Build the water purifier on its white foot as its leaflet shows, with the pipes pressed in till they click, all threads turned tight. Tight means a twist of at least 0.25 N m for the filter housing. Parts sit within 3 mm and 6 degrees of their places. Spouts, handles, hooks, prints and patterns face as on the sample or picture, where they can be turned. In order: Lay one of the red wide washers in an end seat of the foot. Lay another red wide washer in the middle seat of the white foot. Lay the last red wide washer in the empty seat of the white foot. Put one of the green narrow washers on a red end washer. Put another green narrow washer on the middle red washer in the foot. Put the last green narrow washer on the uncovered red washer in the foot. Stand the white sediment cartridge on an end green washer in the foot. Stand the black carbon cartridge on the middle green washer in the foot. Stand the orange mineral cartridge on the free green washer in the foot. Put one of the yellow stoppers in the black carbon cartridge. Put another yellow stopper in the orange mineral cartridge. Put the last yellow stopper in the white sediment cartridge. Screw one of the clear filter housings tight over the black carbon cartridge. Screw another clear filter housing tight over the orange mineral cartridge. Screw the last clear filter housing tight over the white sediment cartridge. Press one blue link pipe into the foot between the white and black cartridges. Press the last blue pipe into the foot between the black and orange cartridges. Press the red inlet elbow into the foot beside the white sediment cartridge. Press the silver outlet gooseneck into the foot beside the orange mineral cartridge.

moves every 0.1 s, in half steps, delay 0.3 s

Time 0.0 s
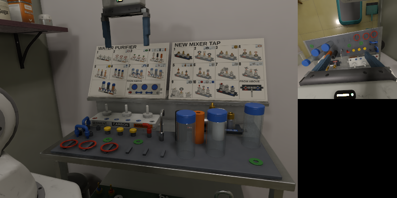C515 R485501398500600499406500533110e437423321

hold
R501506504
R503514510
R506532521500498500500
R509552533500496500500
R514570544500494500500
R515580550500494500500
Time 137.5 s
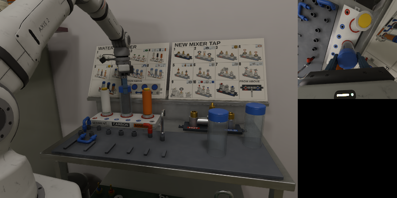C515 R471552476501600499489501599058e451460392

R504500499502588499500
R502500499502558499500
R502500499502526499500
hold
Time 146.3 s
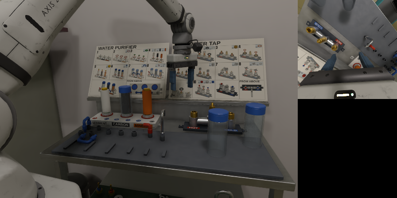C515 R533542435499600500415499447073e478450369

R598502434499478498500
R598502434499478498500
R599500436500478500500
R595502437500478500500
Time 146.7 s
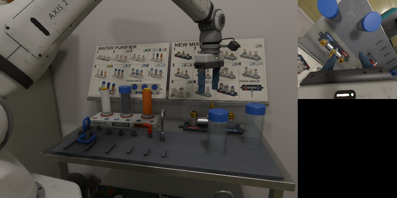C515 R555543422499600499425499434073e489455364

R579510448499482498500
R560516461499486498500
R534520479500492500500
R512520493
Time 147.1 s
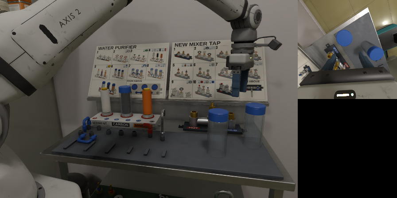C515 R576543408499600499437499422073e501462359

R500512500
hold
hold
hold
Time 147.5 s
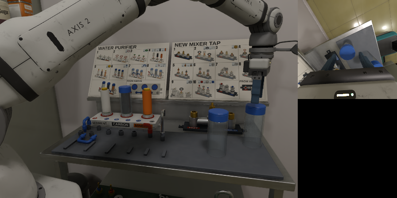C515 R585547403499600499443499418073e507468358

R499510498
R499524498
R500536500
R500540500
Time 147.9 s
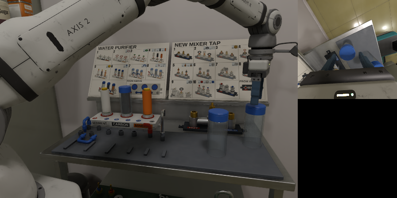C515 R584548403499600499443499418073e507468358

R498536501
R500526500
R500514500
hold
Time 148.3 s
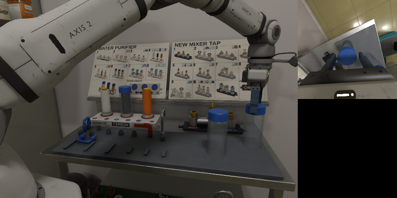C515 R584555403499600499443499418073e508470358

hold
R500500500500500500474
R500500500
hold
hold
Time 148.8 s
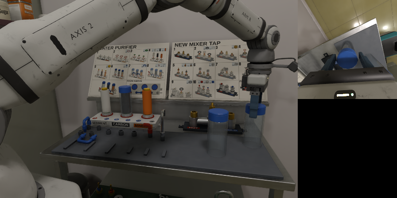C515 R584558403499600499443499418073e508471359

hold
hold
hold
hold
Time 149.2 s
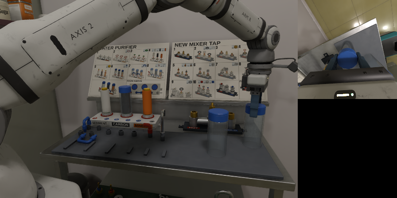C515 R584558403499600499443499418057e508471359

R498486501
R495474503500498500500
R479458516500488500500
R458450530500478500500
R436450548500470500500
R422454558500462500500
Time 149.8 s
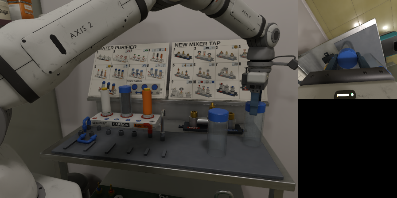C515 R584556403499600499443499418057e508470358

R416458564500458500500
R414458564500456500500
R414458564500456500500
R416458566501456502500
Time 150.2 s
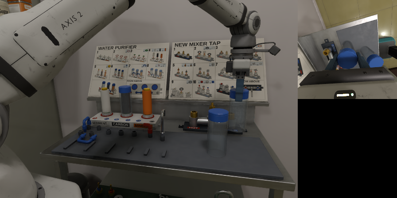C515 R572546412500600499462499407057e499462361

R416456566501458502500
R414458564500458500500
R414458564502458499500
R414458564501456502500
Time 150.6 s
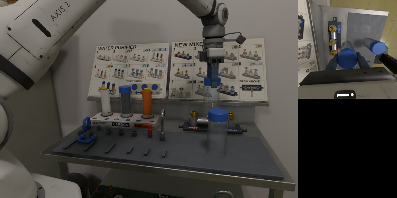C515 R553537426500600499494499400057e488454366

R416456564501456502500
R416458564500458500500
R414458564500458500500
R414458564500456500500
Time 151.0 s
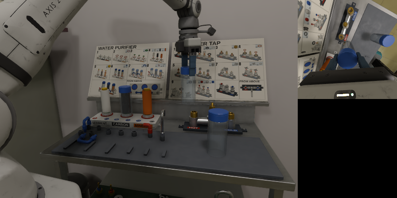C515 R535528440500600499526499403057e478451370

R416458564501456502500
R416458564501458502500
R421466560502460499500
R430478554502464499500
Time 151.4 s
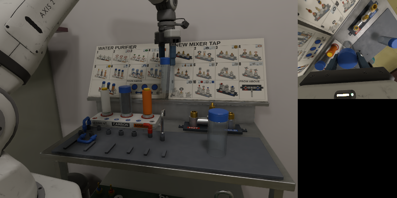C515 R516519454500600499556499417057e469450375

R453502535500476500500
R477524516501490502500
R493528506501496502500
R498514501
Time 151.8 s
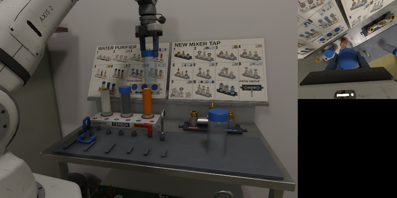C515 R499512467501600499578499437057e463453382

R499506498
hold
hold
R500498500
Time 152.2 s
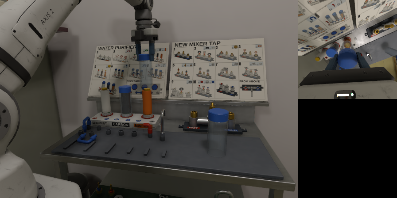C515 R496517469500600499581500441057e462454384

hold
hold
R500508500
R501516502
R501524502
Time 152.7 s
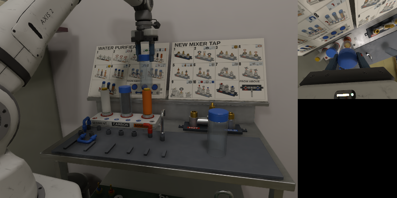C515 R496517469500600499581500441057e462454384

R501528502
R499536498
R499546498
R500558500
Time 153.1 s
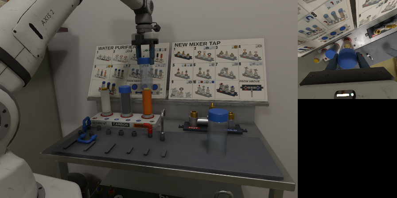C515 R496521470500600499581500441057e462455384

R500566500
R500570500
R499568498
R499556498
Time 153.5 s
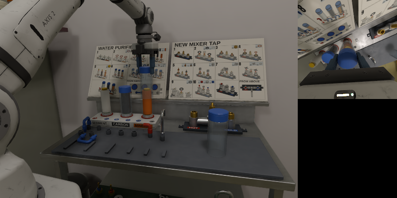C515 R496532469500600499581500441057e462456385

R500540500
R500526500
R500518500
R499514498
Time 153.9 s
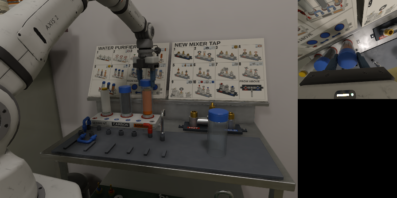C515 R496546469500600499581500441057e463459387

R499512498
R500508500
R502502501
hold
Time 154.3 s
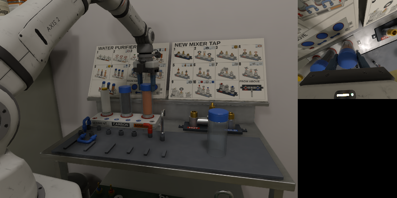C515 R496550469500600499581500441057e464460388

hold
R502502501500524500500
R502500501500552500500
R504500501500580500500
R504500499500602500500
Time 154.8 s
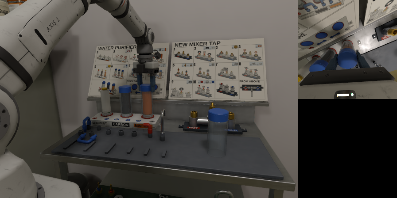C515 R496550469500600499580500440057e464460389

R504500499500612500500
R504500499500612500500
R504500499500612500500
R504500499500612500500
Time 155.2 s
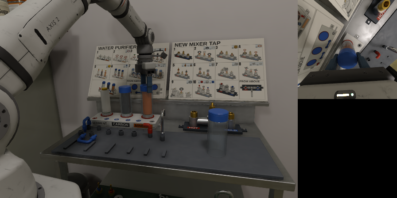C515 R496550469500600499529500404057e464460388

R503500497500612500500
R503500497500612500500
R501500498498614501500
R501500498498614501500
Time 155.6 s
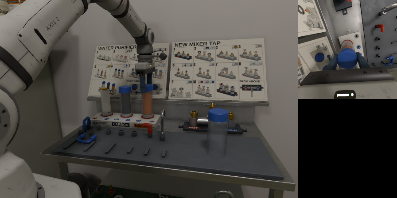C515 R496550469500600500442500419057e464460388

R501500498498612501500
R501500498498612501500
R501500498500612500500
R499500498500612500500
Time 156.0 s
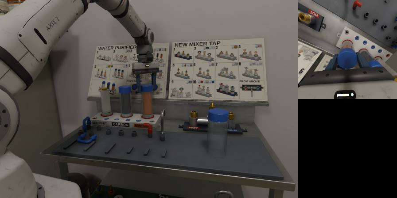C515 R496550469500600500402500478057e463460388

R499500498501612502500
R499500498501612502500
R500500500501612502500
R500500500501612502500
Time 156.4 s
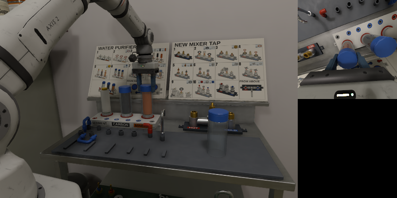C515 R496551469501600500418501557057e463460388

R500500500501612502500
R500500500501612502500
R500500500501612502500
R500500500501610502500
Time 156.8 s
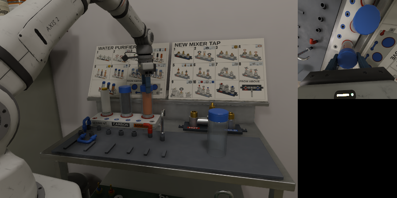C515 R496551469501600499486501599057e463460388

R501500502500610500500
R501500502502612499500
R501500502502612499500
R501500502502608499500
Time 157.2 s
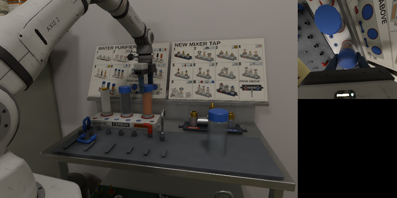C515 R496551469500600499563501578057e463460389

R502500501502590499500
R502500501502566499500
R502500501502536499500
hold
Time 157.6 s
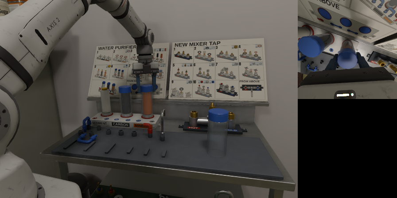C515 R496551469500600499600500502057e464461389

hold
R502500501502500499510
hold
hold
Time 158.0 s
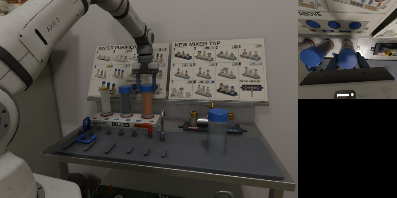C515 R496551469500600499599500486057e464461389

R500500500
R498500499500496500500
R499500498500476500500
R499500498500450500500
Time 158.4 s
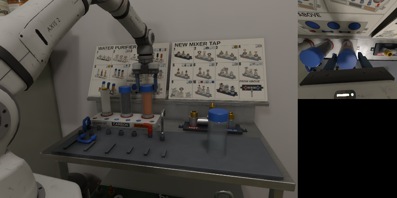C515 R496551469500600500599500486067e464461389

R499498498500420500500
R499498498500400500500
R500500500500392500500
R500500500500390500500
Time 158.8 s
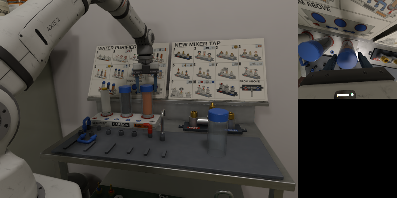C515 R496551469500600499599500511067e464460389

R500500500500388500500
R500498500500388500500
R500500500500388500500
R500500500500390500500
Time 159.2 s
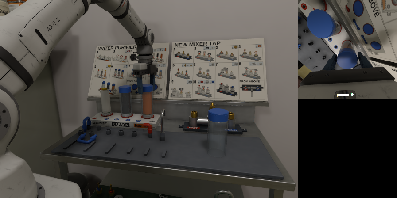C515 R496551469500600499561500579067e464460389

R500500500500390500500
R500498500500388500500
R499498498500388500500
R499500498500390500500
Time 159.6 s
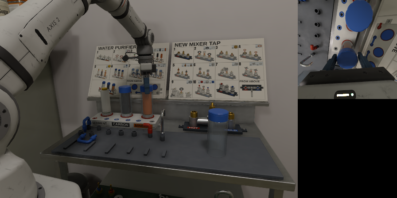C515 R496551469500600499483501599067e464460389

R500500500500390500500
R500500500500388500500
R500500500500388500500
R500500500500390500500
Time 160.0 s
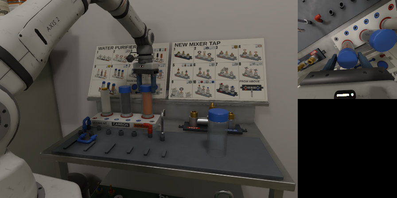C515 R496551469500600499416501555067e464460388

R500500500500390500500
R499500498500388500500
R499498498500388500500
R500498500500390500500
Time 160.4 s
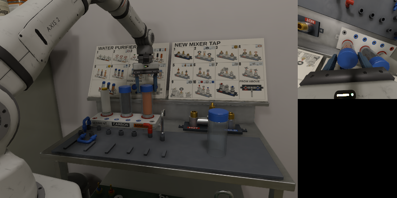C515 R496551469500600499403500475067e464460389

R500500500500390500500
R500500500500388500500
R500498500500388500500
R500498500502390499500
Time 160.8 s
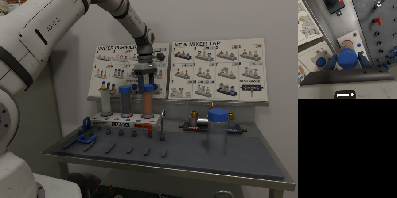C515 R496551469500600499452499412067e464460389

R500500500502390499500
R499500498500392500500
R500500500500410500500
R500500500500434500480
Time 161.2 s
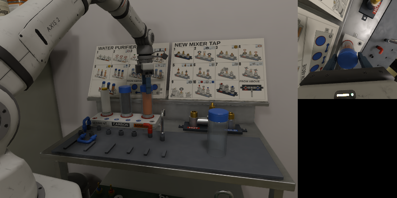C515 R496551469500600500532499405067e464460389

R500498500500464500500
hold
R500500500500498500500
hold
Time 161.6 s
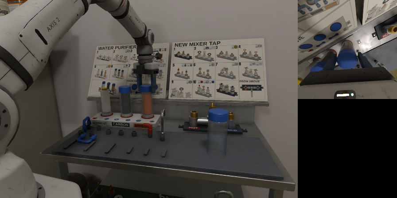C515 R496551469500600499580499439067e464460389

hold
R501500498500506500500
R501500498500528500500
R501500498500556500500
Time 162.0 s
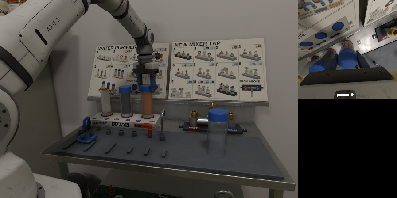C515 R496551469500600499581499441057e464460389

R499500498500586500500
R499502498500608500500
R500502500500616500500
R500502500500616500500
